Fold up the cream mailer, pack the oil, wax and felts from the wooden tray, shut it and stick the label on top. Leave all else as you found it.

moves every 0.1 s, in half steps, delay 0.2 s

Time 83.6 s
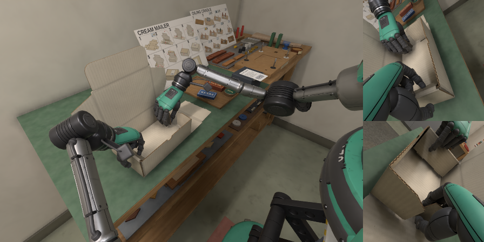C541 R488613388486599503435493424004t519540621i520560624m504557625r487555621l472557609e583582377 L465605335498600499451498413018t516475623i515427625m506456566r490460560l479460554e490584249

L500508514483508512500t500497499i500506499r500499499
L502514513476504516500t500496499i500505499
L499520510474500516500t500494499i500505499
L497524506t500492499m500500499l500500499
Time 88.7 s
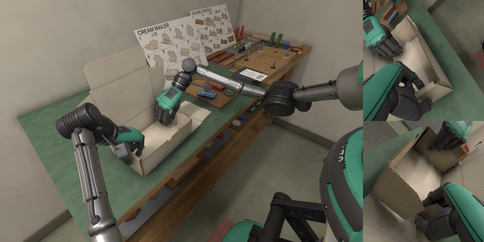C541 R488613388486599503435493424004t519540621i520560624m504557625r487555621l472557609e583582377 L465606335487599491440485421007t516467623i516440624m506448570r490457556l478459551e488581252

L497532506488500507500t500493498i500505499m500500497r500499498l501499498
L496532504489500506500i500501500m500500497
L496526504t501495499i500499500m500500497r500499498l500500498
Lt501496499i500499500r500500499
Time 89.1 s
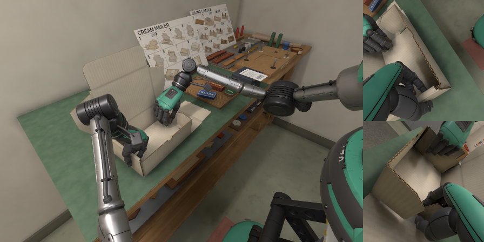C541 R488613388485599503435493424004t519540621i520560624m504557625r487555621l472557609e583582377 L465609336478595479443470424005t515468624i516440624m506454572r490459560l479460556e487579256

Lt501497500m500501498r500500501
Lm500502499r500501502l501500501
Lt501493498i501505499
L496508502t502484495i502512496
L494508500501500499500t502476491i503521492m500500498r500500499l500499498
L493506499503500497500t503471488i504526489m500500497r500499498
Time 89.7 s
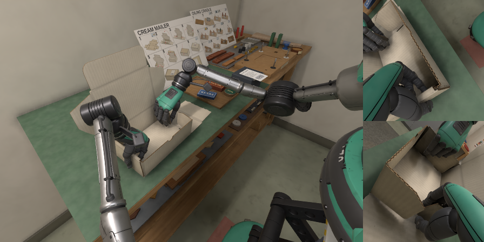C541 R488613388486599503435493424004t519540621i520560624m504557625r487555621l472557609e583582377 L465610336477595478443468424006t515468624i516438625m506456569r490459560l479460555e487579257

L493504499504500496500i505524489r500499498
Lt504471487i504519491m500500497r500499498l500499498
hold
Li504518492m500500497l500499498
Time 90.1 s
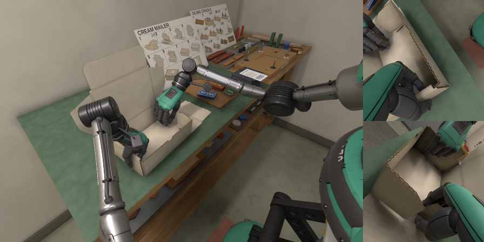C541 R488613388486599503435493424004t519540621i520560624m504557625r487555621l472557609e583582377 L465610336478595479442470424000t515465623i517446623m506456566r490457560l478459554e487579256

Li504518491
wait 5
L493510502t504474489i503516493m500500498
L493516502t504476490i503514494
L496522502t503477491i502513495
L496528502t503478491i502512495
